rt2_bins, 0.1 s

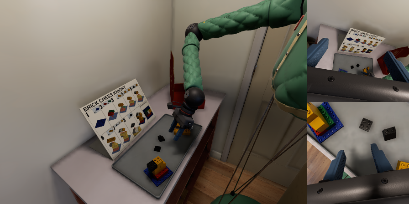R 491 143 934, 29 34 -89, 75 -66 0, 50. L 607 541 1472, 65 -41 -64, -16 -89 42, 110. Camera 264 652 1437, 48 -72 -50, -85 -53 -4

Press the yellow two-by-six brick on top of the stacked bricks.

0 127 106 124 124 133 109 139 128 129 128 128 128 128 0
